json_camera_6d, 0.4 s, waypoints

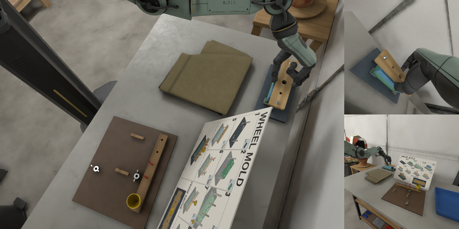R 380 -113 702, -9 72 69, 90 36 -26, 27, tips 20 24 148, 20 87 150, 8 54 76, -14 51 67. Base. Camera 714, -10 -40 -91
{"arm": {"position": [0.380, -0.113, 0.702], "rotation": [0.430, -0.599, 0.676, 0.899, 0.356, -0.257], "gripper": 0.027, "thumb": [0.020, 0.024, 0.148], "index": [0.020, 0.087, 0.150], "middle": [0.008, 0.054, 0.076], "ring": [-0.014, 0.051, 0.067]}, "base": [0.000, 0.000, 0.000]}

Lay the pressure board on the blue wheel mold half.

{"arm": {"position": [0.381, -0.112, 0.704], "rotation": [0.431, -0.599, 0.675, 0.898, 0.355, -0.258], "gripper": 0.014, "thumb": [0.020, 0.026, 0.148], "index": [0.020, 0.085, 0.149], "middle": [0.008, 0.053, 0.076], "ring": [-0.013, 0.050, 0.068]}, "base": [0.000, 0.000, 0.000]}
